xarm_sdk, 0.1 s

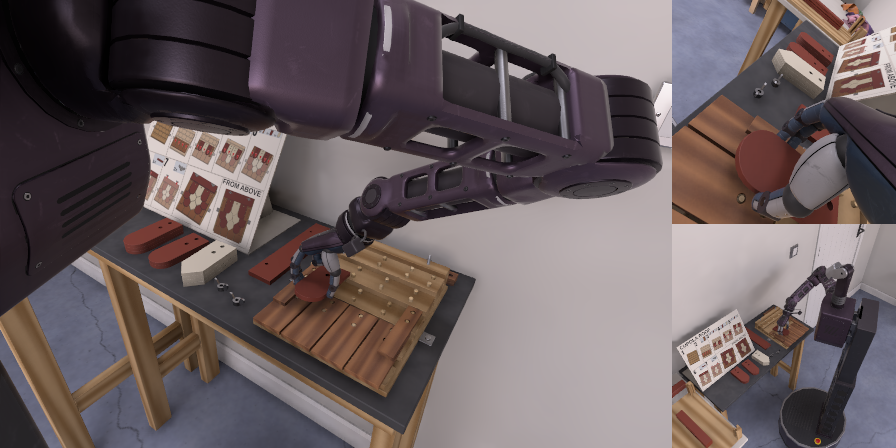R 341 -180 65, -12 5 -99, 38 93 0, 51, tips 13 7 104, 20 70 105, 5 70 105, -8 35 47, -18 35 43. Base. Camera -153 -272 475, 86 11 -50, 16 -98 6
arm.set_servo_cartesian([341.4, -180.1, 64.6, -180.0, -7.3, 157.8])
arm.set_gripper_position(534)
arm.move_thumb(12.7, 6.8, 104.3)
arm.move_index(19.9, 69.7, 105.4)
arm.move_middle(5.4, 70.3, 105.2)
arm.move_ring(-8.0, 35.3, 47.3)
arm.move_little(-18.2, 34.8, 42.8)
base.move(0.0, 0.0, 0.0)

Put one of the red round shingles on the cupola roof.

arm.set_servo_cartesian([341.4, -179.6, 64.2, -180.0, -7.6, 157.4])
arm.set_gripper_position(377)
arm.move_thumb(13.5, 19.3, 103.4)
arm.move_index(19.7, 62.0, 104.4)
arm.move_middle(5.3, 65.3, 104.3)
arm.move_ring(-8.1, 35.0, 47.5)
arm.move_little(-17.9, 34.8, 42.7)
